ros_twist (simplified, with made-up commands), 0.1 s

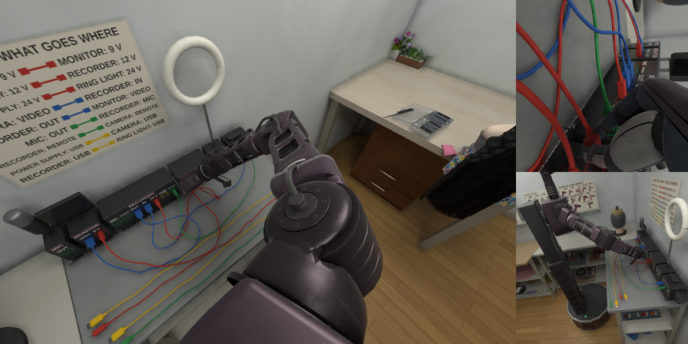R 531 -302 58, 61 -15 -78, 26 97 2, 0, tips 13 31 105, 14 50 106, 5 37 53, -8 36 47, -18 35 43. Base. Head -59 52. Camera 86 -67 697, 31 -53 -79, -86 -51 0

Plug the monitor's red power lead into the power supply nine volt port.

twist: {linear: {x: 0.000, y: 0.000, z: 0.000}, angular: {x: 0.00, y: 0.00, z: 0.00}}
gripper: {position: 0.000}
thumb: {thumb_x: 0.000, thumb_y: 0.000, thumb_z: 0.000}
index: {index_x: 0.000, index_y: 0.000, index_z: 0.000}
middle: {middle_x: 0.000, middle_y: 0.000, middle_z: 0.000}
ring: {ring_x: 0.000, ring_y: 0.000, ring_z: 0.000}
little: {little_x: 0.000, little_y: 0.000, little_z: 0.000}
cmd_vel: {linear: {x: 0.000, y: 0.000}, angular: {z: 0.00}}
head: {pan: 0.00, tilt: 0.00}
